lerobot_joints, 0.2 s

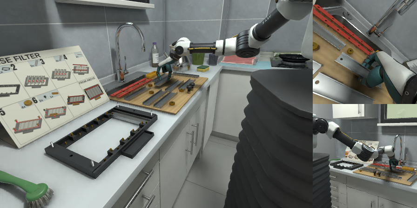R joints 7 55 78 47 -52 13, 453 -617 47, 0 0 -100, 94 -34 0, 33, tips 15 22 124, 24 70 125, 6 70 125, -10 41 57, -22 41 52. Torso joints 356. Base. Camera 341 399 359, 14 -89 -43, -99 -15 -2
{"j1.pos": 7.1, "j2.pos": 55.4, "j3.pos": 77.7, "j4.pos": 47.4, "j5.pos": -51.7, "j6.pos": 12.5, "grip.pos": 34, "thumb_x.pos": 15.0, "thumb_y.pos": 22.3, "thumb_z.pos": 124.0, "index_x.pos": 23.6, "index_y.pos": 70.3, "index_z.pos": 125.0, "middle_x.pos": 6.1, "middle_y.pos": 70.3, "middle_z.pos": 125.1, "ring_x.pos": -9.8, "ring_y.pos": 40.8, "ring_z.pos": 57.3, "little_x.pos": -21.5, "little_y.pos": 40.7, "little_z.pos": 52.2, "t1.pos": 356.4, "forward.pos": 0.0, "left.pos": 0.0, "turn_left.pos": 0.0}

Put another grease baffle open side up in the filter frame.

{"j1.pos": 5.7, "j2.pos": 59.4, "j3.pos": 84.3, "j4.pos": 50.6, "j5.pos": -55.1, "j6.pos": 13.6, "grip.pos": 19, "thumb_x.pos": 16.1, "thumb_y.pos": 38.6, "thumb_z.pos": 120.0, "index_x.pos": 22.7, "index_y.pos": 62.2, "index_z.pos": 123.1, "middle_x.pos": 5.4, "middle_y.pos": 61.1, "middle_z.pos": 122.1, "ring_x.pos": -9.9, "ring_y.pos": 41.3, "ring_z.pos": 56.8, "little_x.pos": -21.2, "little_y.pos": 40.8, "little_z.pos": 52.2, "t1.pos": 356.5, "forward.pos": 0.0, "left.pos": 0.2, "turn_left.pos": 0.0}
